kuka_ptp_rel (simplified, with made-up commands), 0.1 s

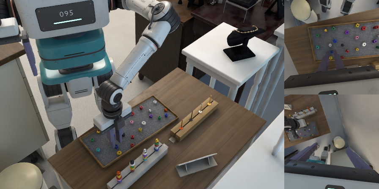R joints 142 36 -114 89 -50 101 -132, 426 -200 384, 0 0 -100, 0 -100 0, 128. L joints 103 13 -124 83 -71 62 -95, 498 72 42, 0 0 -100, -41 91 0, 22. Torso joints 389. Camera 1153 -35 966, -66 21 -72, 30 95 0

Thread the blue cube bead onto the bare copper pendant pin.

L: PTP_REL {A1 -0.10, A2 -0.01, A3 0.03, A4 -0.04, A5 -0.09, A6 -0.01, A7 -0.47}
